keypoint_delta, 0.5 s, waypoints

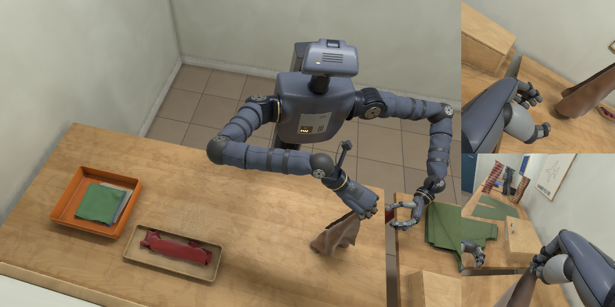R 403 838 334, 42 90 -6, 67 -36 -65, 0, tips 14 39 125, 21 49 125, 4 48 126, -13 47 121, -28 49 109. L 618 1103 399, -95 32 -5, -6 0 100, 40, tips 15 -19 124, 21 -74 125, 4 -74 125, -12 -75 121, -27 -77 110. Base. Camera 1219, -1 85 53, 100 1 0

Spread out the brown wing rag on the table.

R493491498494503512503500509t503519493i499490496m500494497r500501501l500500500 L500500500501500495500500504t500499500i500500500m500501500r500500500l500500500 B500500500
